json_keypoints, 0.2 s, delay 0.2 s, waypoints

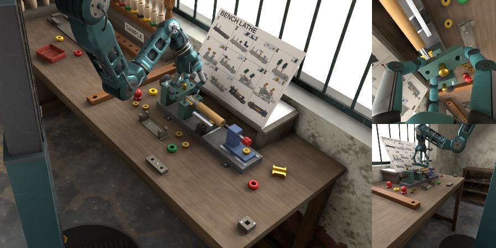R 455 199 174, 9 5 -99, -79 61 -4, 68, tips 0 -28 152, 63 36 154, -23 13 152. Base. Camera -12 -1047 1093, 27 72 -64, 95 -30 7
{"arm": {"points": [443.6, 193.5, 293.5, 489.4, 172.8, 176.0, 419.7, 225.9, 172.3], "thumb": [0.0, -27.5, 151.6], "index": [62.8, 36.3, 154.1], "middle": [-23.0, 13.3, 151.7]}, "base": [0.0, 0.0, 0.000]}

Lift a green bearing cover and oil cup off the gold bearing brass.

{"arm": {"points": [363.6, 142.7, 253.5, 404.1, 127.0, 135.8, 346.0, 171.5, 132.6], "thumb": [0.0, -10.5, 144.3], "index": [42.8, 27.3, 156.1], "middle": [-3.0, -0.7, 140.7]}, "base": [-0.2, 0.0, 0.000]}
